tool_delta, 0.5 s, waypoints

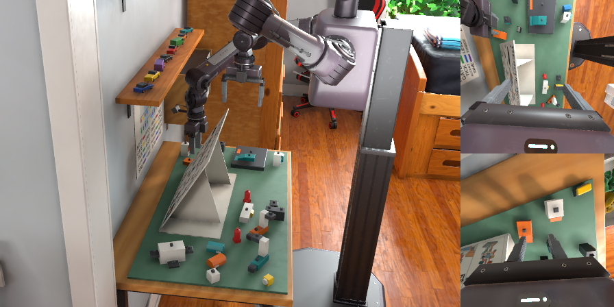R -98 888 1817, 1 100 0, 34 0 94, 46. L 66 612 1629, 0 100 0, 97 0 -22, 110. Base. Camera 954, 2 45 89, 100 -4 0

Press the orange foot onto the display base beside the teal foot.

R522468516500501503500 L499501500500500500500 B500500500
